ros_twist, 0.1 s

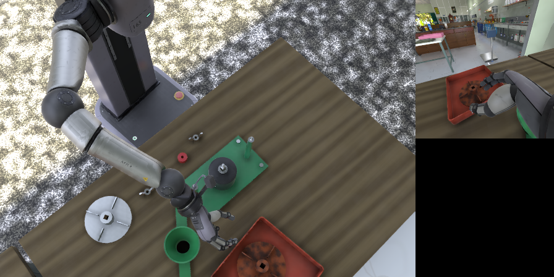R 707 -276 136, 54 57 -62, 67 -73 -8, 42, tips 12 12 105, 20 67 105, 5 67 105, -8 34 55. Base. Camera 771 -437 1139, -25 28 -93, 74 67 0

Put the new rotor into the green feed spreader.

twist: {linear: {x: -0.135, y: -0.085, z: 0.042}, angular: {x: 0.63, y: -0.26, z: 0.11}}
gripper: {position: 0.043}
thumb: {thumb_x: 0.000, thumb_y: 0.000, thumb_z: 0.000}
index: {index_x: 0.000, index_y: 0.000, index_z: 0.000}
middle: {middle_x: 0.000, middle_y: 0.000, middle_z: 0.000}
ring: {ring_x: 0.000, ring_y: 0.000, ring_z: 0.000}
cmd_vel: {linear: {x: 0.000, y: 0.000}, angular: {z: 0.00}}
